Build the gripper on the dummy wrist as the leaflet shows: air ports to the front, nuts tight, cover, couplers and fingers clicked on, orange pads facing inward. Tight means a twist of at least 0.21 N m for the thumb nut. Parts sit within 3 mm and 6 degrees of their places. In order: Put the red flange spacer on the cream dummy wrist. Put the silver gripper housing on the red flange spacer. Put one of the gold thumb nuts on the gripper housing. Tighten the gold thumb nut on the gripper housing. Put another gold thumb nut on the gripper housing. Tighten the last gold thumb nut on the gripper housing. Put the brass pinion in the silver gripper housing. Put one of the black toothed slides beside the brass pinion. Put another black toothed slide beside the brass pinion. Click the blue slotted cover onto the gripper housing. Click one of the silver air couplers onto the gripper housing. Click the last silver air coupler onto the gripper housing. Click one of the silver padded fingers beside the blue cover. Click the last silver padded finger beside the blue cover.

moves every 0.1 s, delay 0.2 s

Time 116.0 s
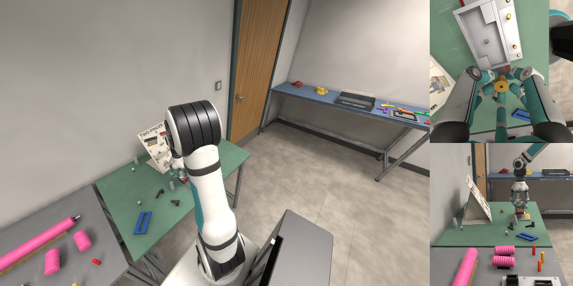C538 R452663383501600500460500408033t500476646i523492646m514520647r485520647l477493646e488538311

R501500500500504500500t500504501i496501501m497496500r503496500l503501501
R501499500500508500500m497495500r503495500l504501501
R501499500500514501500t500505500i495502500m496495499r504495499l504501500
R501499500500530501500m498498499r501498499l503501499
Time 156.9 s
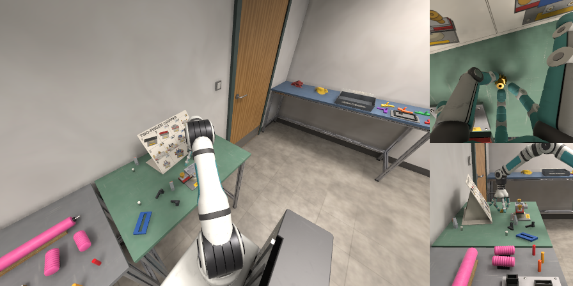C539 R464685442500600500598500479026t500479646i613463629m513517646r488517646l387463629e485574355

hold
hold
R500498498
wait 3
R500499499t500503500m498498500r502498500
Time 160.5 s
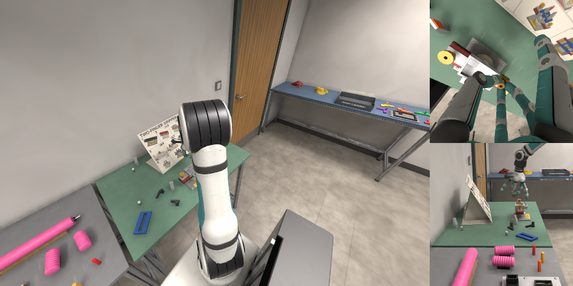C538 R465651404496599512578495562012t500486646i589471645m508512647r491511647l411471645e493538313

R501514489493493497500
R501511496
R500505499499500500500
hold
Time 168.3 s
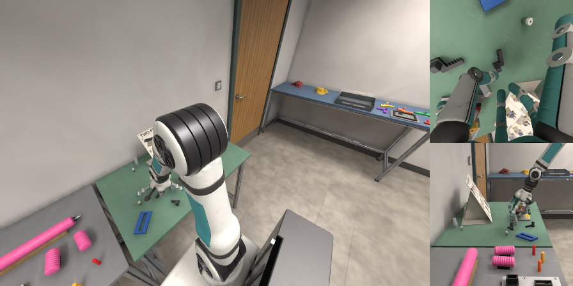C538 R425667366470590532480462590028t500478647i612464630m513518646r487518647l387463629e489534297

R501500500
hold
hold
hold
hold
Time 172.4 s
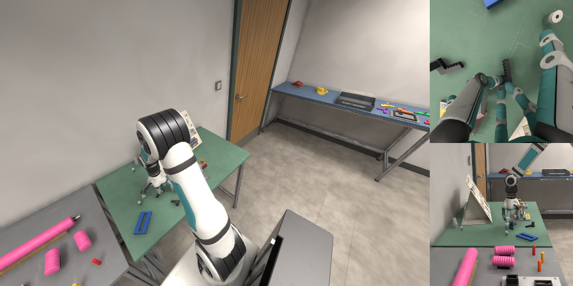C538 R421679370499600501474499597009t500489646i594470643m508510646r492510647l404469643e471545317

R518460510508506507500t500513493m492492494r508489493l496499497
R525458514511508510500t500514491m491490493r509488491
R529459517513509511500t500516490m490489492r510487490
R531461519513510511500
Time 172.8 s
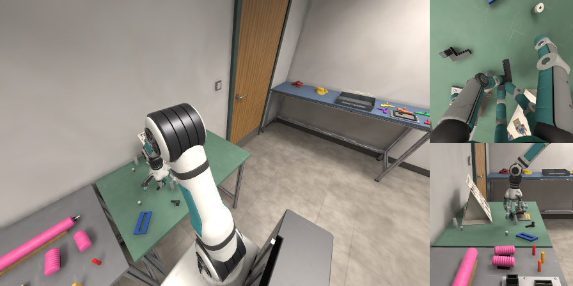C538 R428664375490599512482486597009t500489646i590471645m508510646r492510647l406469644e484537306

R534468521511512509500
R539479525508514505500
R542489529502515502500
R544497530496515499500
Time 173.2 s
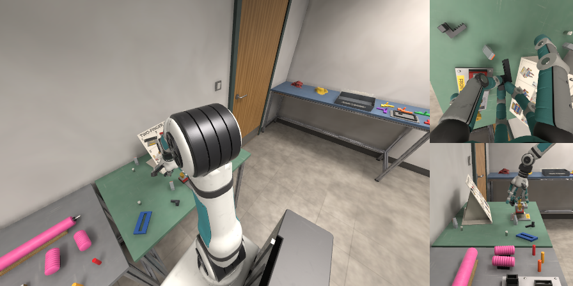C538 R442650385481593531503469595008t500489646i590471645m507510646r492510646l406469644e496533294

R543501530490515496500
R540503529484514494500
R535506527480512493500
R530510523481510494500
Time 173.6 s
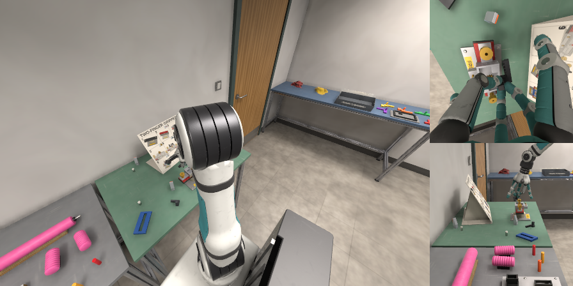C538 R460650397491597521523482596008t500489646i590471645m507510646r492510646l406469644e495535303

R521513516486508495500
R510514507493504497500
R503510501
R501504499
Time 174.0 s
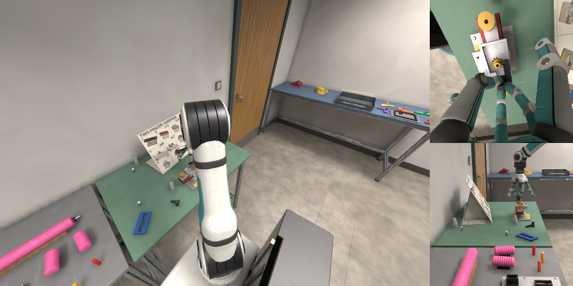C539 R470656403498600500533501594008t500489646i590471645m507510646r492510646l406469644e493541319

hold
Rm490491492r510486490
hold
hold
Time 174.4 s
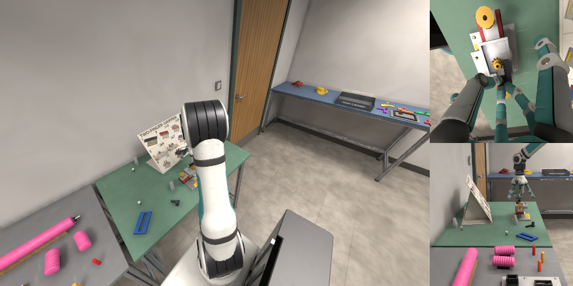C538 R470657404499600500533500595008t500489646i590471645m507510646r492510646l406469644e493541320

hold
R500499498
hold
hold
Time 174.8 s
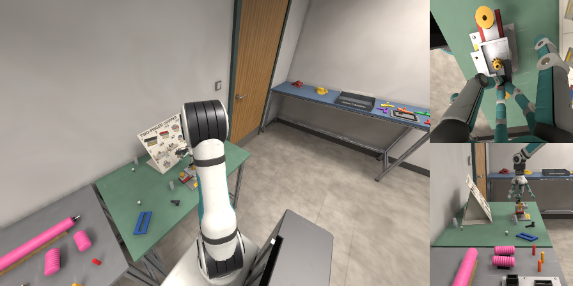C538 R470657403499600500533500595008t500489646i590471645m507510646r492510647l406469644e493541320

R501498499
hold
hold
Rt499515491r511486489
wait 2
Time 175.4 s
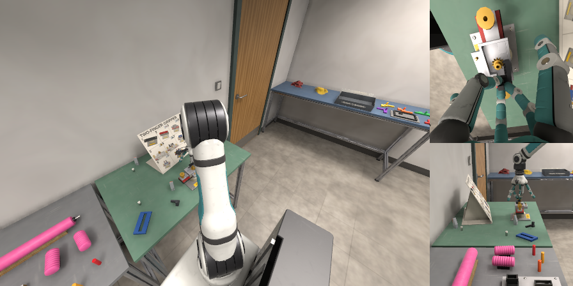C538 R470657403499600500533500595008t500489646i590471645m507510646r492510647l406469644e493541319

R501500499500499501500
R501502498501498501500
R501503498501497501500
R500504498
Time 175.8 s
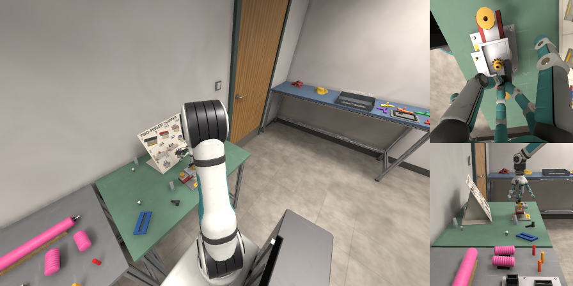C538 R470658403498600501531500595008t500489646i590471645m507510646r492510646l406469644e493541319

R500504499
R501504500
R501504499
R501504499
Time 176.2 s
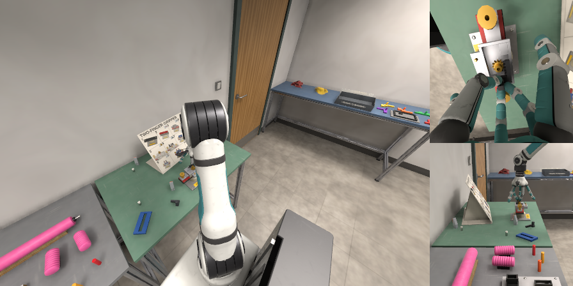C538 R470660403498600501529500596008t500489646i590471645m507510646r492510646l406469644e493541320

R500504499
R501504499
R501503499
hold
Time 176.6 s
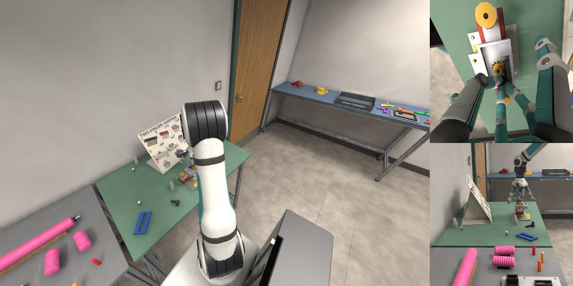C538 R470662403498600501530500596008t500489646i590471645m507510646r492510646l406469644e492542321

hold
R501499499
hold
hold
hold
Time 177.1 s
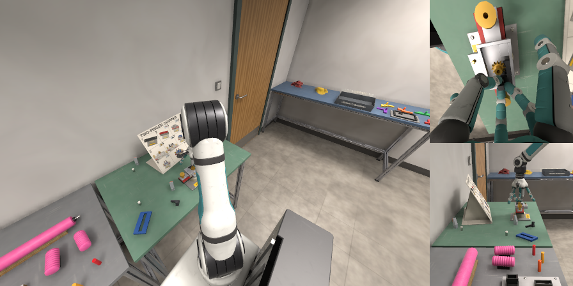C538 R470662403498600501530500596008t500489646i590471645m507510646r492510646l406469644e492542321

Rt499509495m494495496r507492494l497499498
Rt500502499m499499499r501498499l499500500
Rt500499500m500501500r500501500
hold
Rt500499500m500500499r500500499
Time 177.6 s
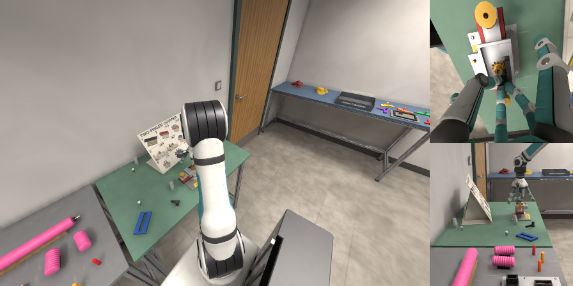C538 R470662403498600501530500596010t500488647i590471645m508511646r492511647l406470644e492542321

Rm500501499r499500499l501500500
Rt500495500i504499498m502503500r498503500l497499498
Rt500495499m502504500r497503500l497499499
Rm502503500r498502500l499500500
Rt500499500i509497495m501501500r500501500l493498495
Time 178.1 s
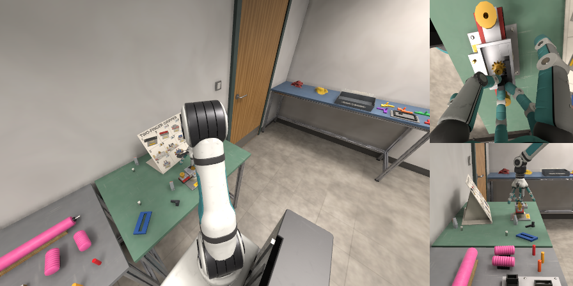C538 R470662403498600501530500596016t500485647i591470644m509513646r490513646l405469643e492542321

hold
Rm500499500
hold
hold
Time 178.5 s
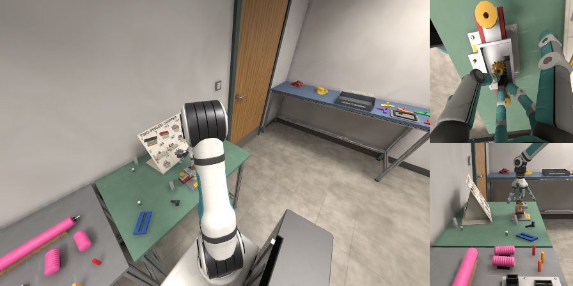C538 R470662403498600501530500596020t500482646i600468640m510515646r489514646l398467639e492542321

R500490498t500497500i505498496m502503500r498502500l496498497
R498480495502498501500t500496500i508497493m502503501r498503500l494498495
R494477482510494502500t500496500i509497493m502503501r498503500l493497494
R490480467517490503500i508498494
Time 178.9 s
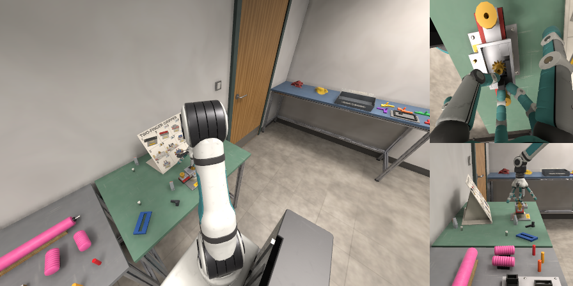C539 R470660403497600501529500596022t500481646i603467638m511515646r489515646l394466636e493540318

R486485457520486504500
R484491453519485504500i502499498l497499497
R483496451514484502500i502499498
R482498450507483500500
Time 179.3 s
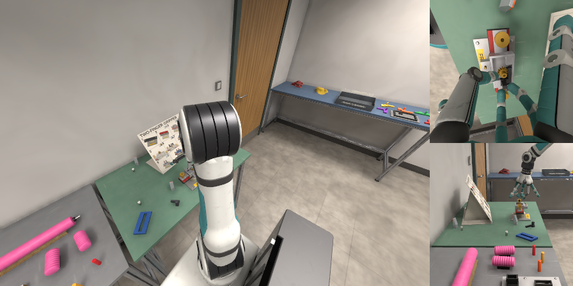C538 R464652390490596525514477596027t500478646i611464631m512517647r487517646l389464631e499533292

R481501451500482498500l497499497
R481503452495482496500
R481508453490483494500
R481514456487484492500
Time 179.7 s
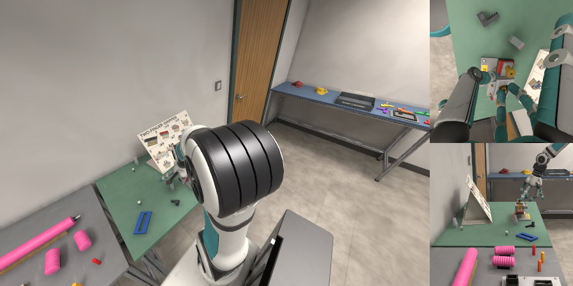C538 R456652368484594530489468594027t500478646i613463629m512517647r487518646l389464631e506532277

R485524466488487492500
R490531478491492494500
R496528489495496497500
R499519497
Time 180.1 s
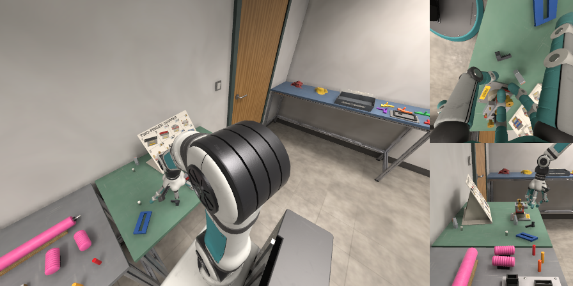C538 R449660351491599513466485593027t500478646i613463629m512517647r487518646l388463630e502532284

R501509500
hold
hold
hold
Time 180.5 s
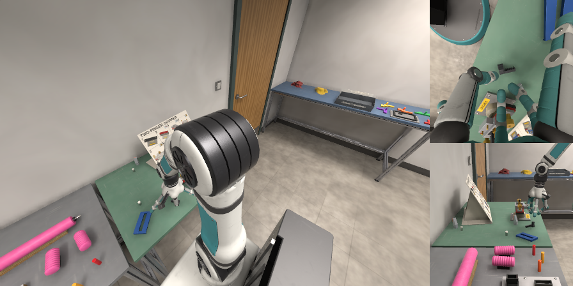C538 R448667349492599510464488592027t500478646i613463629m512517647r487518646l388463630e498532288

hold
hold
R501500501
hold
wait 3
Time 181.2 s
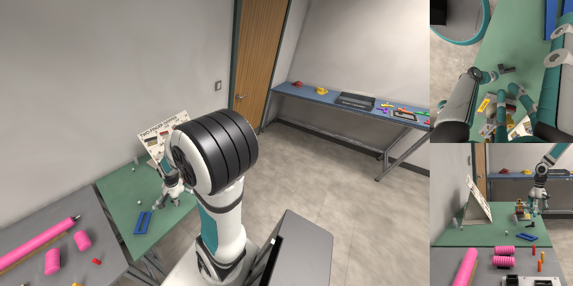C538 R448667349492599510464488592027t500478646i613463629m512517647r487518646l388463630e498532288

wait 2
R499507502498500499500
R498515504495500497500
R497522505494500495500
R497526505494500494500
R498524503495500496500
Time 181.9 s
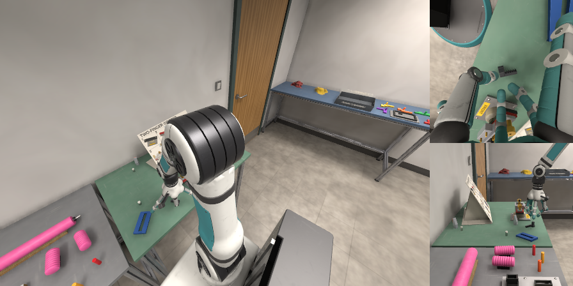C538 R447673350496600504464495593027t500478646i613463629m512517647r487518646l388463630e492534296

R499518501
R501512500
R502509500
hold
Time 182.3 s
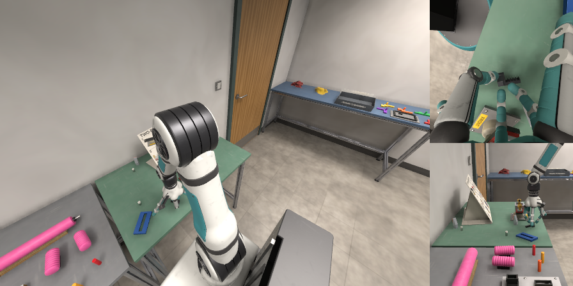C538 R447682351500600500464500593027t500478646i613463629m512517647r487518646l388463630e485537305

hold
hold
hold
hold
Rt500501500m499499500r501499500l499500499
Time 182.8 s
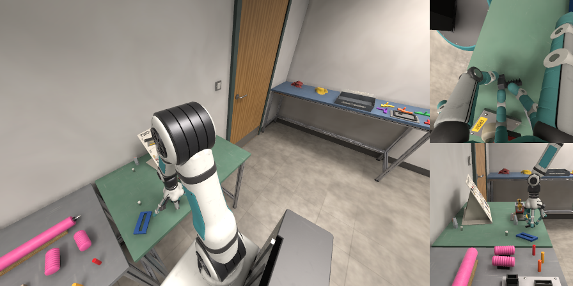C538 R447683351500600500464500593027t500478646i613463629m512517647r487517646l388463630e484537305

Rt500505500m497496500r503496500
hold
Rt500505500m497496500r503496500
Rt500505500m497495500r503496500
Rt500505500m497496500r503496500
Rt500505500m497495500r503496500
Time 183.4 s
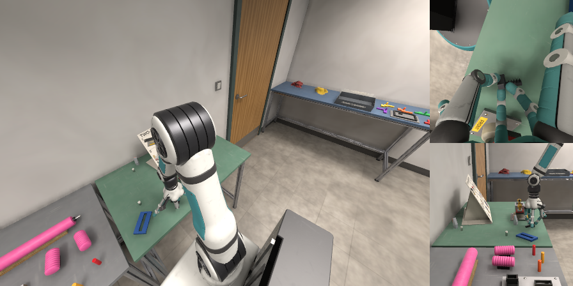C538 R447683351500600500464500593016t500484647i613463629m509513647r491513647l389464631e484537305

Rt500500499m499499499r503496500
Rt500502499m498498498r501499499
Rt500508495i498501502m495493495r504494495l500500499
Rt500515492i495502504m492489493r507491493l503501502
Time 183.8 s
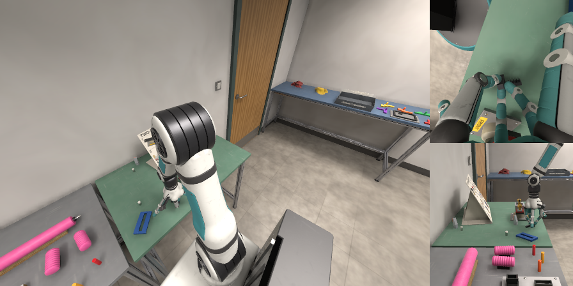C538 R447683351500600500464500593011t500486647i613463629m508511647r492510648l389464631e484537305

Rt500513493i493502506m493490494r506491494l506502505
Rt500511494i494502505m493492495r507491494l505502504
Ri494502505l504501503
Ri494502505
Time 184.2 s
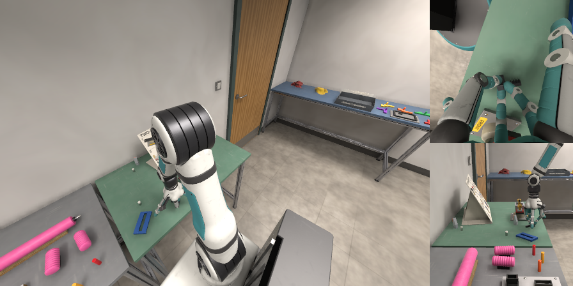C538 R447683351500600500464500593008t500488646i607465634m507508646r492510646l397467638e484537305

Ri494502504l501500500
Ri494502504
R501498500
R501490500i494502503m493494495
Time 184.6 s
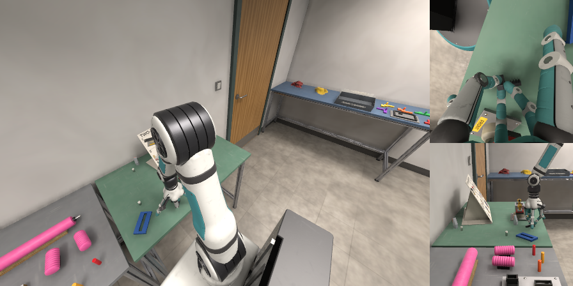C538 R447683351500600500464500593008t500488646i599468640m507508647r492510646l403468642e484537305

R501479501501502500500
R503468506503510502500i495502503r507490493l496499497
R505461511505519505500i495502503m493493494
R507457517507528508500t500512493m492492493r508489492
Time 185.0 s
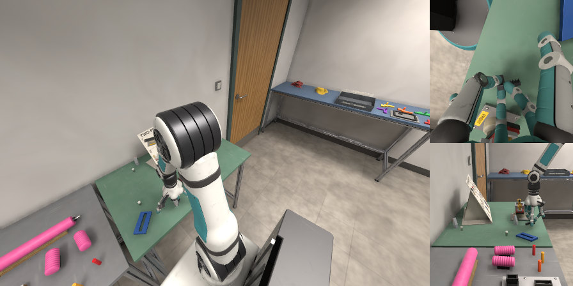C538 R447675352499600502470498595008t500488646i594470643m507509647r492510647l405469643e489535299

R509457521508534510500t500514492i497501501m491491493r509488491
R509460524507538511500t500515490m490490492r510487490
R509466526506540511500i499500500
R509476528503542511500
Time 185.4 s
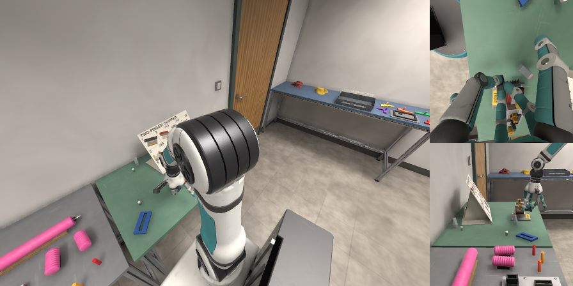C538 R450657361489598516519487597007t500489646i589471645m506509646r492510646l405469643e501532285

R509485529499544511500t500514491
R510493529496545509500
R510498529494544507500
R509501529491543505500
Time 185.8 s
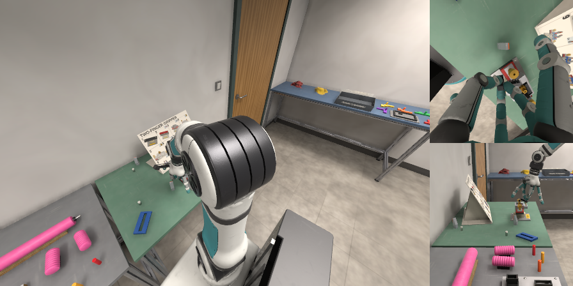C538 R454649374487596524576494565007t500489645i589471645m506509646r492510646l405469643e501532285

R508502528489542503500
R507503527488540501500
R508503525487537499500m490491492r511486489
R507506523487534497500
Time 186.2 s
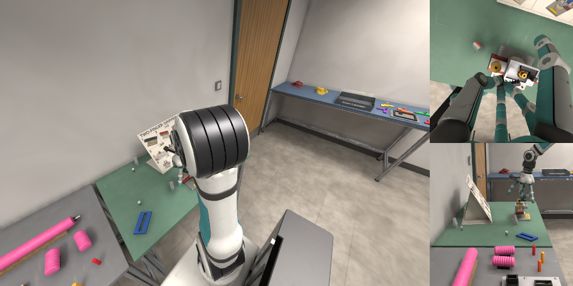C538 R457651385494599514600505508007t500489645i589471645m506509646r492510646l405469643e495534298

R506510519489529496500
R504513511494517498500
R502512504499506499500
R501507499
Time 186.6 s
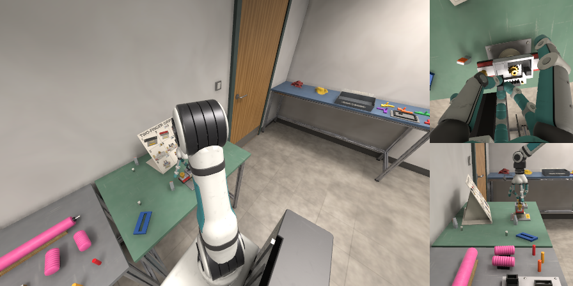C539 R460655393501600499594499467007t500489645i589471645m506509646r492510646l405469643e491538313

hold
R501499499500500500500
hold
hold
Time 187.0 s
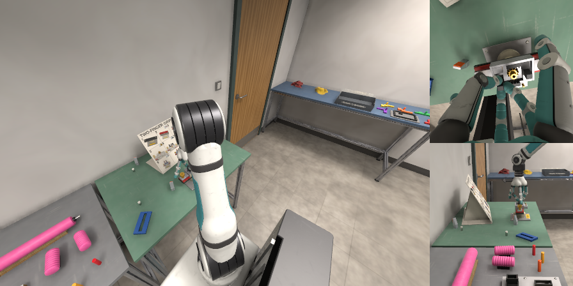C538 R460657393501600499594498466007t500489645i589471645m506509646r492510646l405469643e490539314

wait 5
R501499498
Rt499514492m489492492r512486488
hold
hold
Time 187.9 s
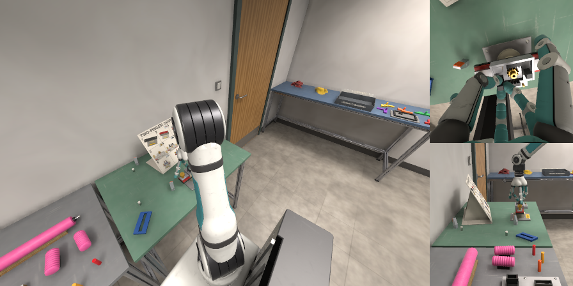C538 R460657393501600499594498466007t500489646i589471645m506509646r492510646l405469643e490539314

hold
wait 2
R501500500500499500500t499514491
R500501500501498499500t499514491
R500502500501497498500t499514491
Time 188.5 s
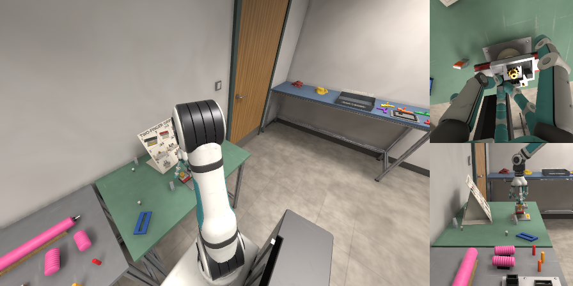C538 R460657393501600499594498466007t500489646i589471645m506509646r492510646l405469643e490539314

R500503499501497499500t499514491
R501504500500498500500t499514491
R501505499t499514492m490492493
R501505500t498514492
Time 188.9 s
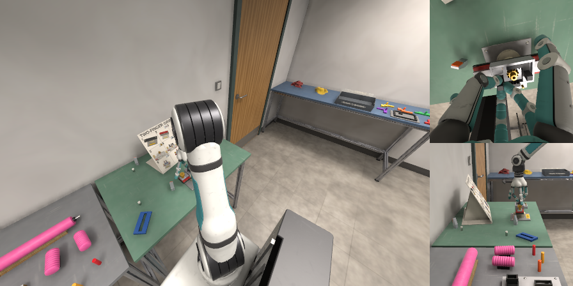C538 R460659393503600500595497470007t500489646i589471645m506509646r492510646l405469643e489539315

R501505499t498514492
R501504499t498514491
R501504499t498514491r513485488
R500503499t498514491
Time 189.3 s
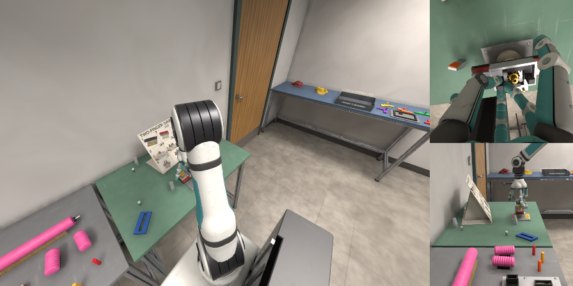C538 R460661393503600500595497470007t500489646i589471645m506509646r492510646l405469643e489540316

Rt498513492
Rt498513492
Rt498513492
Rt498513492
